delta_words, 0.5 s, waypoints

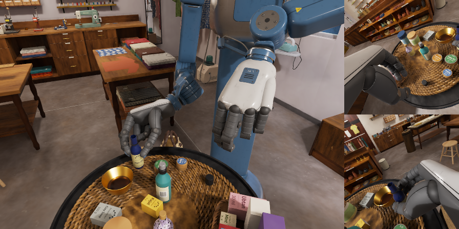R -121 435 518, -20 58 -79, -97 1 25, 26, tips 21 40 177, 34 86 178, 10 89 178, -14 61 79, -31 60 72. L 144 337 449, 0 100 0, 53 0 85, 32, tips 21 -40 177, 34 -93 178, 9 -93 177, -14 -57 94, -30 -55 84. Camera 1536, -1 51 86, 100 2 0

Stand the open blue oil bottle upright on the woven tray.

R up 3 tipaway 0 open 2t500499500i500501500m500501500r499500500l501500500 L right 56 near 14t500500500i500500500m500500500r500500499l500500500
